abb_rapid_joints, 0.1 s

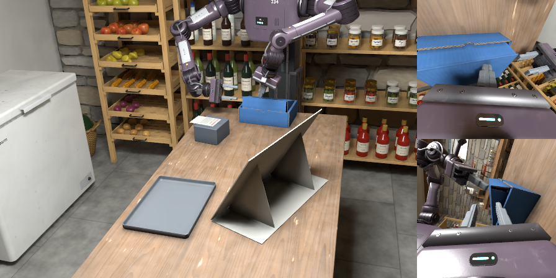R joints 54 50 -99 87 5 57 -59, 436 -38 963, -9 100 0, 33 3 -94, 40. L joints 99 40 -114 101 -56 24 -24, 443 93 975, -20 -38 -90, 9 -92 37, 0. Torso joints 802. Base. Camera 2157 847 1694, -77 -47 -45, -49 87 -6
T_ROB_R: MoveAbsJ [54.3,50.0,-98.8,86.7,4.5,57.3,-58.9], vmax, fine, tool0;
T_ROB_R: g_MoveTo 40.4;
T_ROB_L: MoveAbsJ [98.6,40.4,-113.9,100.7,-56.3,24.3,-24.4], vmax, fine, tool0;
T_ROB_L: g_MoveTo 0.0;
Set_torso [802.2];
Set_base [0.0,0.0,0.0];

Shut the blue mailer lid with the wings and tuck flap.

T_ROB_R: MoveAbsJ [52.7,57.1,-92.9,93.5,4.1,53.6,-49.3], vmax, fine, tool0;
T_ROB_L: MoveAbsJ [96.4,39.2,-114.7,98.2,-55.0,23.7,-25.9], vmax, fine, tool0;
